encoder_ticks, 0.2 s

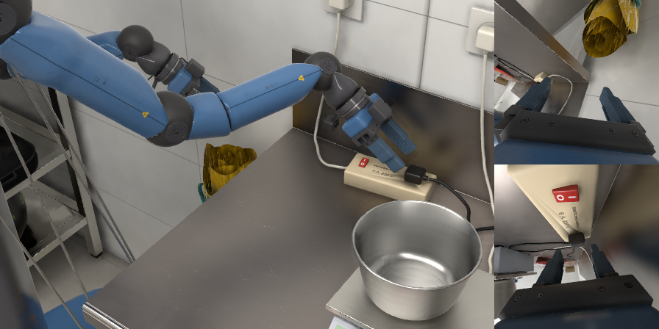R joints -20 34 61 -43 -69 63, 736 -126 88, 61 -46 -65, 60 80 0, 52. L joints -20 -28 134 -3 -59 20, 409 106 88, 71 -22 -67, 9 97 -22, 94. Torso joints 705. Camera 335 -1209 962, 7 78 -62, 99 -13 -5
1817,2435,2747,1556,1258,2770,52,1820,1735,3578,2017,1378,2280,94,705

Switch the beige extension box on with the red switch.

1781,2379,2859,1554,1193,2758,52,1821,1735,3578,2017,1378,2280,94,705
